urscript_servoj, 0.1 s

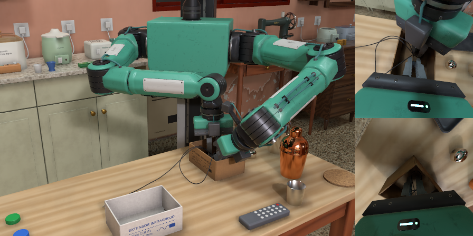R joints 84 -4 -86 77 -100 87 -112, 568 174 822, 7 8 -99, -21 98 6, 12. L joints 95 36 -111 71 144 -90 68, 609 197 843, -53 -48 -70, -67 74 0, 11. Torso joints 502. Camera 1542 287 1308, -91 -21 -35, -22 97 0
servoj([1.4590, -0.0651, -1.5077, 1.3369, -1.7539, 1.5230, -1.9547]) # right
rq_move(227) # right
servoj([1.6616, 0.6333, -1.9306, 1.2373, 2.5045, -1.5699, 1.1901]) # left
rq_move(229) # left
set_torso([0.502])

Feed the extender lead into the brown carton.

servoj([1.4621, -0.0643, -1.5056, 1.3396, -1.7513, 1.5260, -1.9531]) # right
rq_move(238) # left
